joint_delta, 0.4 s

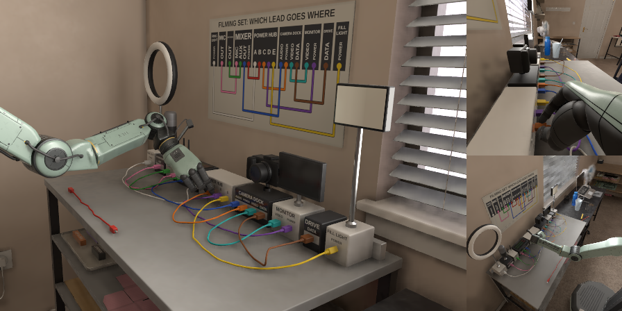R joints -22 44 60 -48 -94 123, 811 100 843, 56 -7 -83, -14 -99 0, 0, tips 16 46 147, 23 70 150, 8 54 76, -14 51 68. Torso joints 524. Base. Camera 331 -1006 1217, 44 87 -22, 89 -45 3

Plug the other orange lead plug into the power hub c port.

R502508481501512506501t506523491i503472488m500500500r500500500 B500500500
